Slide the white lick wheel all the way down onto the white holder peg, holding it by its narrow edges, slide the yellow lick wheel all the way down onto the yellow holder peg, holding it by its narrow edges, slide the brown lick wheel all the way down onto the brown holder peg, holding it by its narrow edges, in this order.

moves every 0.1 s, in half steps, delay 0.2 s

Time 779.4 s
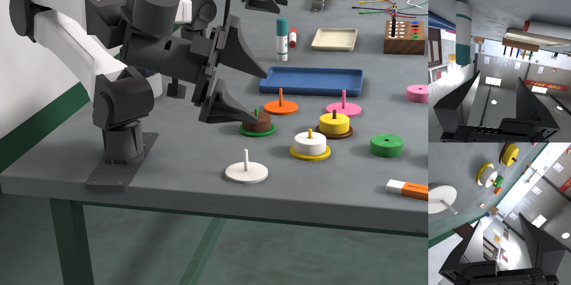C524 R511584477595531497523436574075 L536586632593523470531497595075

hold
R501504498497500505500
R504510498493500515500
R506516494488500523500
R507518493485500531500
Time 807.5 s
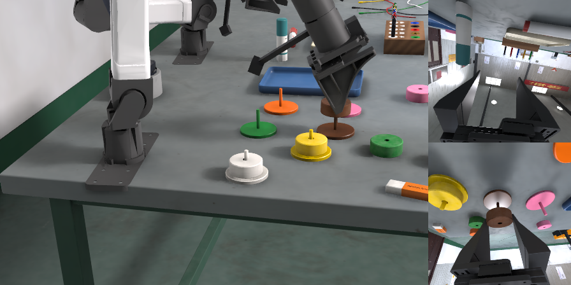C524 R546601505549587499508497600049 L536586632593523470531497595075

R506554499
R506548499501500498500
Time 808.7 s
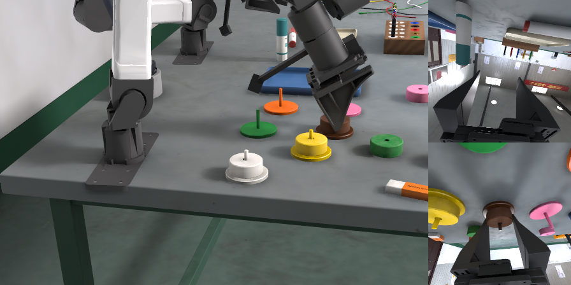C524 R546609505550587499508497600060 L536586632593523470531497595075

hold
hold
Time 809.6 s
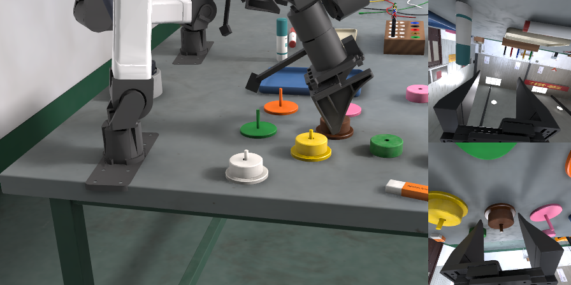C524 R543606505546589498507498600072 L536586632593523470531497595075

R421392509507500500500
R427428506505500503500
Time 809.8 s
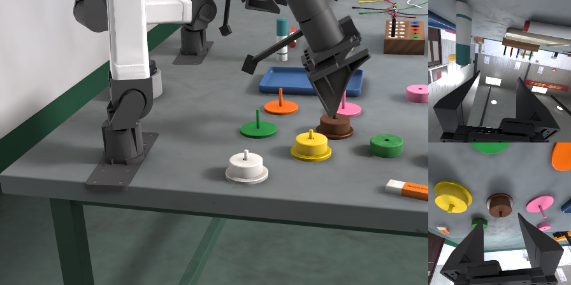C524 R542594506550587500507496600072 L536586632593523470531497595075

R447460505
R468476506
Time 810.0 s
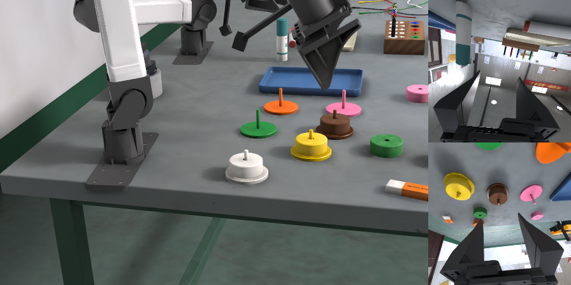C524 R537586506552585501507495600072 L536586632593523470531497595075

hold
hold
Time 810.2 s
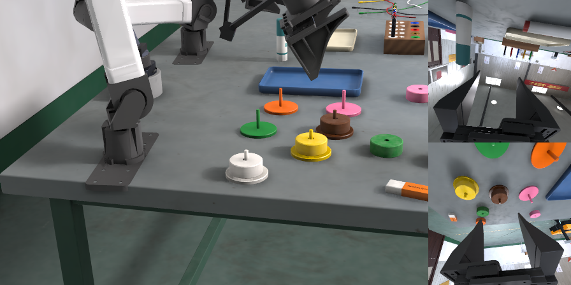C524 R534584505551586501507495600072 L536586632593523470531497595075

hold
hold
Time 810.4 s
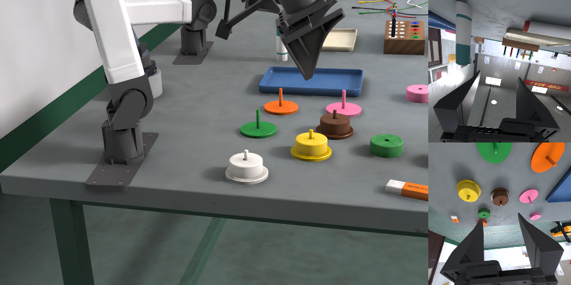C524 R533584505549587500507496600072 L536586632593523470532497595075

hold
hold
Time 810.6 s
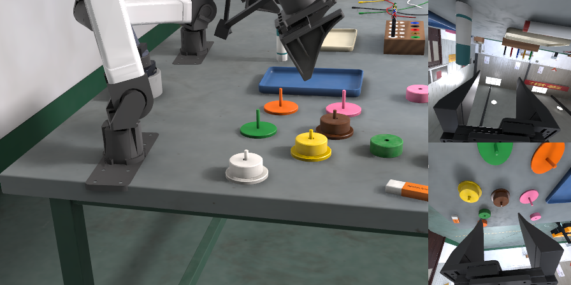C524 R533584505549587500507496600072 L536586632593523470531497595075

hold
hold
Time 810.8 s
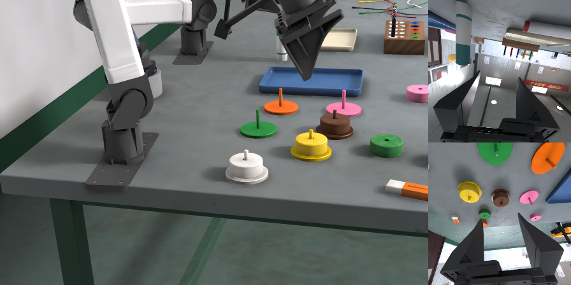C524 R533584505549587500507496600072 L536586632593523470531497595075

hold
hold
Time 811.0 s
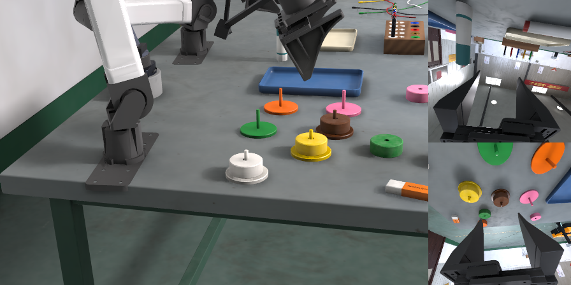C524 R533584505549587500507496600072 L536586632593523470531497595075

hold
hold
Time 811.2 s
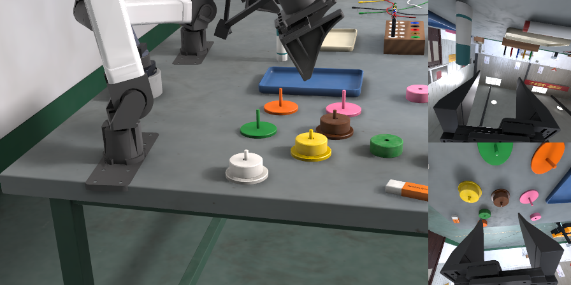C524 R533584505549587500507496600072 L536586632593523470531497595075

done
